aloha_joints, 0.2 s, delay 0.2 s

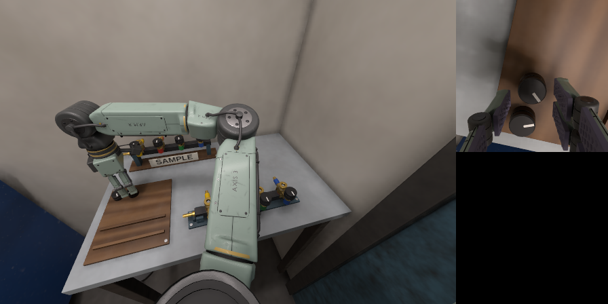R joints 31 110 -82 106 -69 92 155, 647 202 52, 0 0 -100, -98 -20 0, 44. Torso joints 586. Base. Camera 237 -26 468, 73 -23 -64, -30 -95 0
[0.532, 1.915, -1.431, 1.843, -1.198, 1.606, 2.710, 0.37, 0.586, 0.000, 0.000, 0.000]

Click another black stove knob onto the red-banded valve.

[0.539, 1.914, -1.430, 1.846, -1.200, 1.603, 2.708, 0.37, 0.586, 0.000, 0.000, 0.000]
